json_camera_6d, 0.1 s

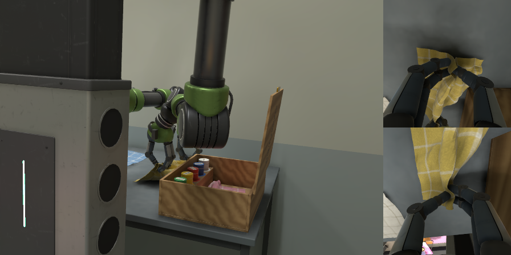R -108 131 1155, -5 98 18, 91 12 -39, 0, tips 0 -2 140, 12 9 145, -12 10 145. L -17 121 1314, -5 98 18, 91 12 -40, 0, tips 0 13 142, 12 -1 142, -12 3 145. Base. Camera 1200, 5 -98 -18
{"right": {"position": [-0.108, 0.131, 1.155], "rotation": [0.401, -0.143, 0.905, 0.915, 0.116, -0.387], "gripper": 0.000, "thumb": [0.000, -0.002, 0.140], "index": [0.012, 0.009, 0.145], "middle": [-0.012, 0.010, 0.145]}, "left": {"position": [-0.017, 0.121, 1.314], "rotation": [0.410, -0.141, 0.901, 0.911, 0.117, -0.396], "gripper": 0.000, "thumb": [0.000, 0.013, 0.142], "index": [0.012, -0.001, 0.142], "middle": [-0.012, 0.003, 0.145]}, "base": [0.000, 0.000, 0.000]}

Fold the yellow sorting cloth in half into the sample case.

{"right": {"position": [-0.107, 0.129, 1.153], "rotation": [0.425, -0.139, 0.894, 0.904, 0.121, -0.411], "gripper": 0.000, "thumb": [0.000, 0.011, 0.133], "index": [0.012, -0.004, 0.138], "middle": [-0.012, -0.004, 0.139]}, "left": {"position": [-0.018, 0.111, 1.314], "rotation": [0.415, -0.144, 0.898, 0.909, 0.115, -0.401], "gripper": 0.000, "thumb": [0.000, -0.003, 0.135], "index": [0.012, 0.005, 0.139], "middle": [-0.012, 0.018, 0.136]}, "base": [0.000, 0.000, 0.000]}
